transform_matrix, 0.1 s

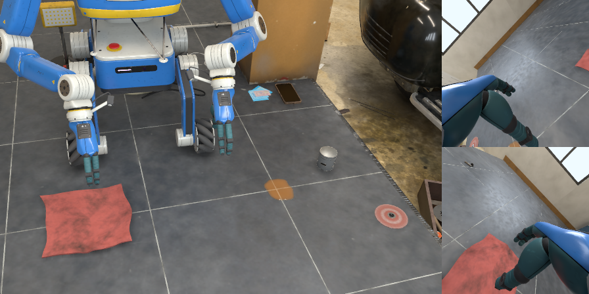R 490 -150 178, 0 0 -100, 100 4 0, 84, tips 15 -3 124, 21 95 125, 4 97 125. L 483 200 238, 0 0 -100, -100 0 0, 96, tips 15 12 123, 21 -106 124, 4 -106 125. Base. Camera 1494 -73 1070, -74 20 -64, 22 97 5
right matrix: -0.038 0.999 -0.005 0.490 0.999 0.038 -0.002 -0.150 -0.002 -0.005 -1.000 0.178; gripper: 0.084; thumb: 0.015 -0.003 0.124; index: 0.021 0.095 0.125; middle: 0.004 0.097 0.125
left matrix: 0.000 -1.000 -0.002 0.483 -1.000 0.000 -0.001 0.200 0.001 0.002 -1.000 0.238; gripper: 0.096; thumb: 0.015 0.012 0.123; index: 0.021 -0.106 0.124; middle: 0.004 -0.106 0.125
base: 0.000 0.000 0.000

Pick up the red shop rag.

right matrix: -0.177 0.984 -0.005 0.498 0.984 0.177 -0.003 -0.162 -0.002 -0.006 -1.000 0.161; gripper: 0.072; thumb: 0.015 0.003 0.124; index: 0.021 0.090 0.126; middle: 0.004 0.091 0.125
left matrix: 0.000 -1.000 -0.001 0.483 -1.000 0.000 0.000 0.200 0.000 0.001 -1.000 0.238
